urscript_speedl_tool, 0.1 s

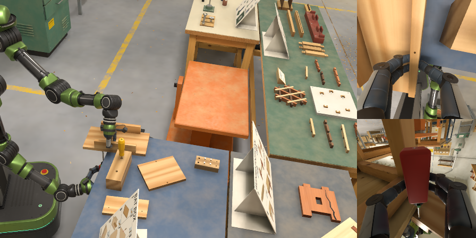R -265 1489 1307, 61 -15 78, -78 2 62, 35, tips 0 -26 143, 12 27 147, -12 26 146. L -218 1274 1300, 2 99 12, -8 12 -99, 9, tips 0 10 142, 12 -16 146, -12 -16 147. Base. Camera 2108, 6 64 77, 100 -9 0

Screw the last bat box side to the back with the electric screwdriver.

speedl(in_tool([0.000, 0.003, 0.004, 0.00, 0.00, 0.00]), a=5) # right
rq_move(215) # right
set_thumb([0.000, 0.000, 0.000]) # right
set_index([0.000, 0.000, 0.000]) # right
set_middle([0.000, 0.000, 0.000]) # right
speedl(in_tool([0.000, 0.000, 0.000, 0.00, 0.00, 0.00]), a=5) # left
rq_move(255) # left
set_thumb([0.000, 0.000, 0.000]) # left
set_index([0.000, 0.000, 0.000]) # left
set_middle([0.000, 0.000, 0.000]) # left
set_base([0.000, 0.000, 0.00])
